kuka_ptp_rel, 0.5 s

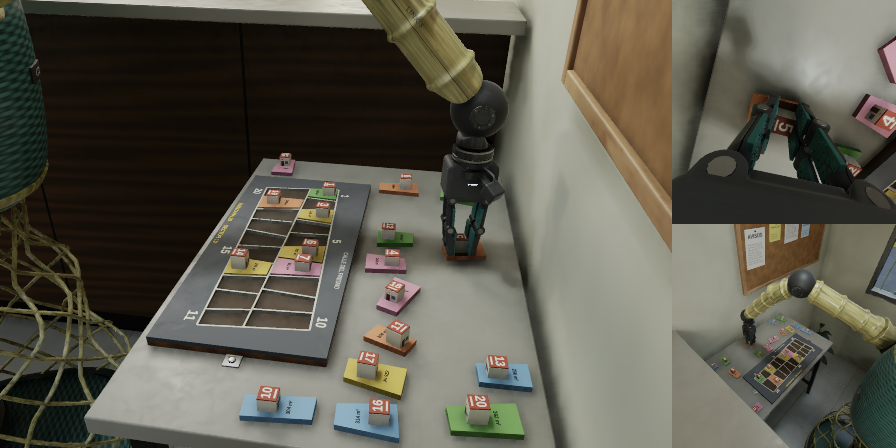R joints 118 -2 -13 78 19 -42 84, 875 -313 33, -1 0 -100, -97 23 1, 23. Torso joints 662. Base. Camera 457 -1090 541, 22 84 -49, 97 -24 1

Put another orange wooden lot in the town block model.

PTP_REL {A1 7.41, A2 2.35, A3 4.90, A4 7.97, A5 -8.91, A6 1.96, A7 -20.35}
GRIP(0.2)
